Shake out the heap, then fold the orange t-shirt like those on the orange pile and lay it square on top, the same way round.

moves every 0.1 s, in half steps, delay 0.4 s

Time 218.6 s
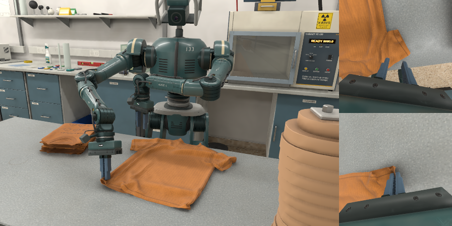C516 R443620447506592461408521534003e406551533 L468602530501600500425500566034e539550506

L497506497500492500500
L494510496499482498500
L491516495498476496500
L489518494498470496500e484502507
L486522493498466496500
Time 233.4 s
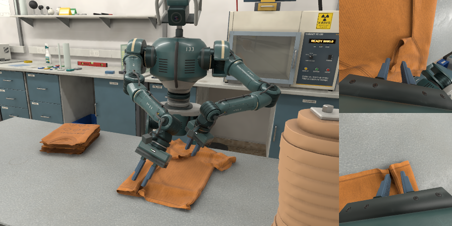C516 R472616436454582466414469542028e460548516 L522615496474591531440460569030e603557513

R506466508501500487500 L515466495492496492500
R502482505 L507482497496498495500
L502494499
hold
hold
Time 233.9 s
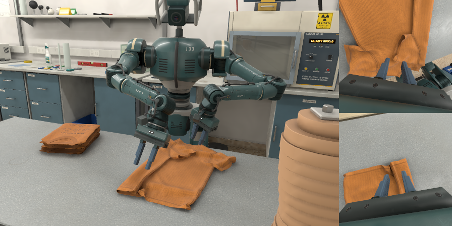C516 R475603440468588465410483540033e443541514 L528602494480596521433471569033e607549513

B500501499
B500504496
B500509491
R502500499 B501514486
B501519482
B501523478
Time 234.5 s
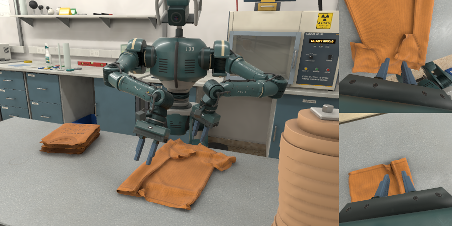C516 R475600441470589466410486541033e441540514 L529599494482597519432474569033e608548512

B501526473
B502530470
B502533467
B502535465
B502537463
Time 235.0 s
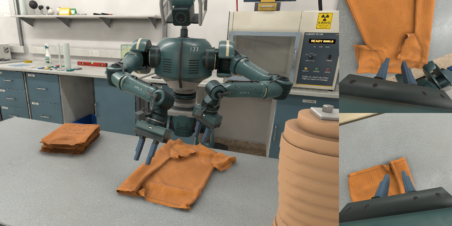C516 R475601442469589467412486546033e445540517 L531600491483597520436474572033e611548506

B502538462
B502539461
B502539461
B503538462
B503536463
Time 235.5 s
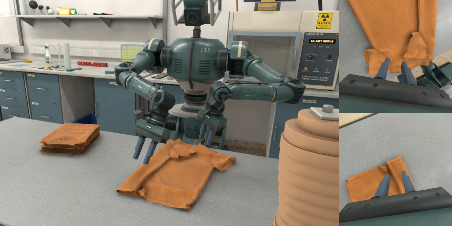C516 R473600444465589472419486557033e455540523 L536600485486597522446474580033e617548487

B502535465
B501533467
B501530470
B502526474
B501522478
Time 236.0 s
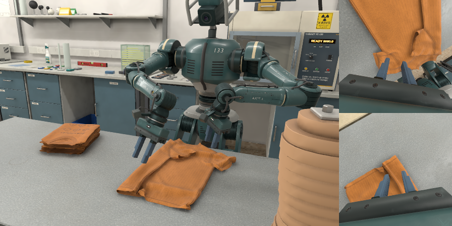C516 R472600445461589476427486567033e463540526 L540600479489597523457474586033e620548472

B501518482
B500514486
B500509491
hold
hold
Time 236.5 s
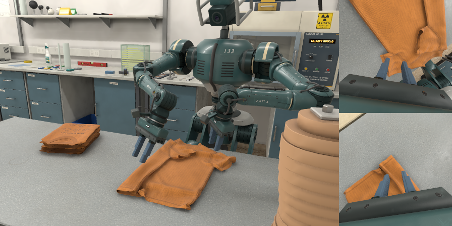C516 R471601447459589481434486574033e471540528 L542600473491597524466474590033e622548458

hold
hold
hold
R507498516501500497500 L498500486498494501500
R516498537501500493500 L493498470496488502500
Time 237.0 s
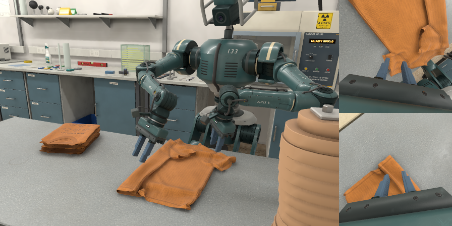C516 R471600448458589482436486576033e473540529 L543600472492597525469474591033e622548455

R523498553502498490500 L491496454495482504500
R527498562501498488500 L489496446493480505500
R531496571503498488500 L490498437492478506500
R534496579503500488503e455500546 L487498431491474504500
R537496580504500485500e460502544 L487498429491472504500
